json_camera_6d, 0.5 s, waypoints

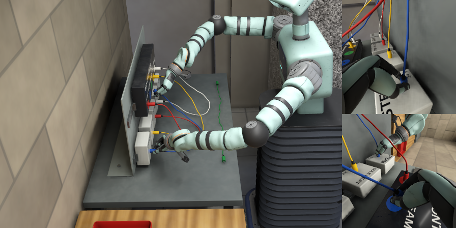R -65 -85 1798, -73 54 42, -7 55 -83, 0, tips 12 33 104, 14 46 105, 5 37 60. L -69 149 1735, -73 54 42, -8 55 -83, 2, tips 16 -29 103, 14 -50 105, 5 -37 53. Base. Camera 1117, -7 -84 -54
{"right": {"position": [-0.065, -0.085, 1.798], "rotation": [0.680, 0.638, 0.362, -0.075, 0.552, -0.830], "gripper": 0.000, "thumb": [0.012, 0.033, 0.104], "index": [0.014, 0.046, 0.105], "middle": [0.005, 0.037, 0.060]}, "left": {"position": [-0.069, 0.149, 1.735], "rotation": [0.679, 0.638, 0.364, -0.075, 0.554, -0.829], "gripper": 0.002, "thumb": [0.016, -0.029, 0.103], "index": [0.014, -0.050, 0.105], "middle": [0.005, -0.037, 0.053]}, "base": [0.000, 0.000, 0.000]}

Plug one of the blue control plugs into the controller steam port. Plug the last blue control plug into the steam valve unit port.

{"right": {"position": [-0.025, -0.088, 1.796], "rotation": [0.681, 0.637, 0.362, -0.075, 0.552, -0.830], "gripper": 0.000, "thumb": [0.013, 0.037, 0.103], "index": [0.015, 0.042, 0.104], "middle": [0.005, 0.037, 0.058]}, "left": {"position": [-0.071, 0.149, 1.735], "rotation": [0.673, 0.640, 0.370, -0.070, 0.553, -0.831], "gripper": 0.006, "thumb": [0.016, -0.026, 0.103], "index": [0.014, -0.053, 0.105], "middle": [0.005, -0.037, 0.054]}, "base": [0.000, 0.000, 0.000]}
